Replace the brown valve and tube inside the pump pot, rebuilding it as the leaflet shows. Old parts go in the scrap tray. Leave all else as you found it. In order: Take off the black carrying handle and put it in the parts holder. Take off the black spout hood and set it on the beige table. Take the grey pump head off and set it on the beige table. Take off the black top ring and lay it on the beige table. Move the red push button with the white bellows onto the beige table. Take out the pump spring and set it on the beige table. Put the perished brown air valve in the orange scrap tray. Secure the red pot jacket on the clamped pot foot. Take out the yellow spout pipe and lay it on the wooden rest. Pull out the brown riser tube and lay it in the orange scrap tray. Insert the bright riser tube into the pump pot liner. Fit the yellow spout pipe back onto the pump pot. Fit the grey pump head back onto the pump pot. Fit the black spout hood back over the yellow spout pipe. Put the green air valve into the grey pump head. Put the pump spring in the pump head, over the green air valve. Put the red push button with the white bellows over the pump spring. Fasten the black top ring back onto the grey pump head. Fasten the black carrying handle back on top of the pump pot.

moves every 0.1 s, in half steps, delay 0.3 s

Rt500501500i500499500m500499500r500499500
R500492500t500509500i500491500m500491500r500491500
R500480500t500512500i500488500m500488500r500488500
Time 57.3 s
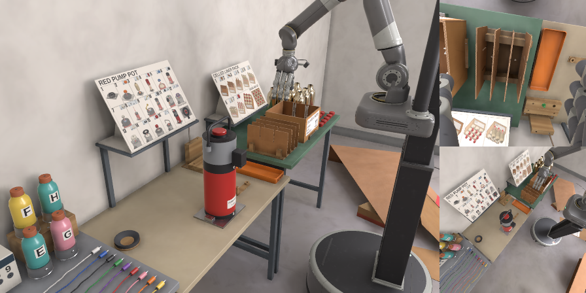C525 R579629689500600500454500411152t500408676i530590678m500590678r470590678e643503639

R501462498500502500500t500510499i500489499m500489499r500489499
R502442494500504500500t500508499i500490499m500490499r500490499
R501434488500508500500t500507500i500489500m500489500r500489500
R500432484500512500500t500507500i500488500m500488500r500488500
R502434478500516500500t500507500i500488500m500488500r500488500
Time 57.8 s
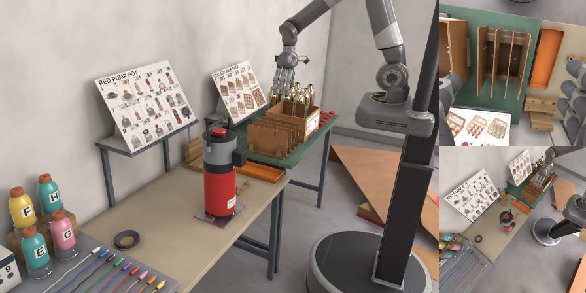C525 R579621689500600500453500412131t500421676i530575678m500575678r470575678e647501637

R503436474499520498500t500508499i500488500m500488500r500488500
R503438468499524498500t500508499i500488500m500488500r500488500
R502442463498528499500t500509500i500488500m500488500r500488500
R504446457500532500500t500510500i500488500m500488500r500488500
R505448454501534498500t500511500i500488500m500488500r500488500
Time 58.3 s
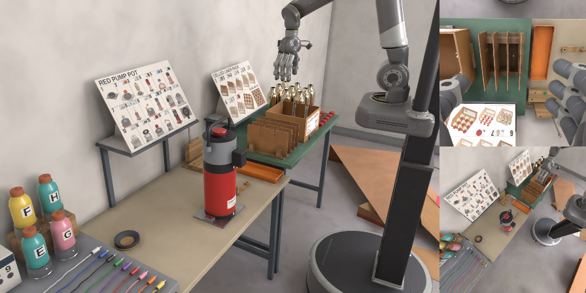C525 R580602682500600500438500421101t500432676i530556678m500556678r470556678e657498631

R503448451499536498500t500511500i500488500m500488500r500488500
R503448453498536499500t500511500i500488500m500488500r500488500
R503448453498534499500t500511500i500488500m500488500r500488500
R505450452500534500500t500512500i500488500m500488500r500488500
R505452454500534500500t500512500i500495500m500495500r500495500
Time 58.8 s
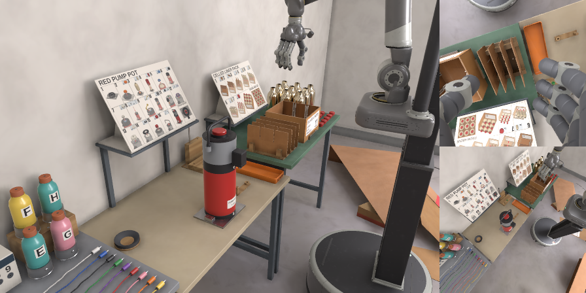C525 R581588669500600500416500446069t500446676i530538678m500538678r470538678e667496626

R504452455498534499500t500512500i500495500m500495500r500495500
R501462465498528499500t500512500
R502474478499518498500t500512500
R501488488499508498500t500504499i500497500m500497500r500497500
R499496496t500512496i500492498m500492498r500492498
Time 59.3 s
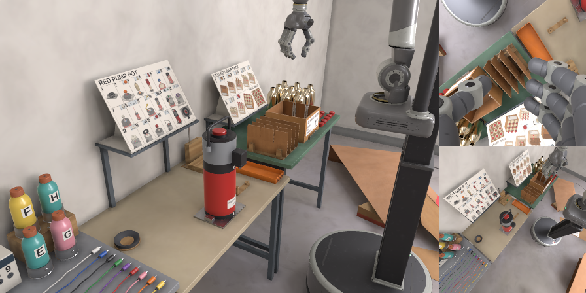C525 R581574657499600501403499475041t500463676i530527678m500527678r470527678e674496623

Rt500504499i500499499m500499499r500499499
R500500500500500500500t500512498i500496499m500496499r500496499
Rt500499502i500504501m500504501r500504501
hold
B500500502
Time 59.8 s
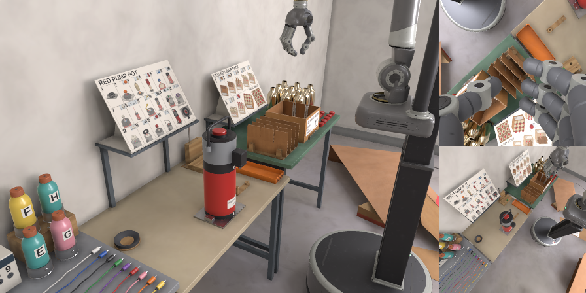C525 R582573655500600500402500478024t500475674i530522677m500522677r470522677e674496622

B500500508
B500500516
B500500524
B500500532
B500500540
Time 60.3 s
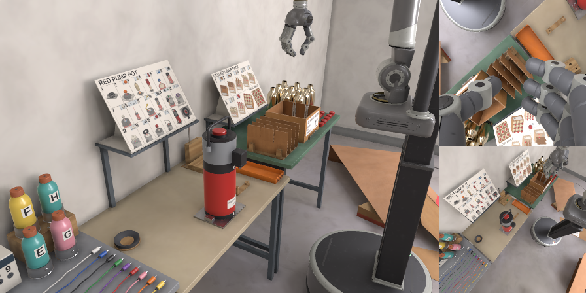C525 R581573653500600500403500476029t500473676i530525678m500525678r470525678e674496622

B500500546
R501500498 B500500552
B500500558
B500500564
B500500569
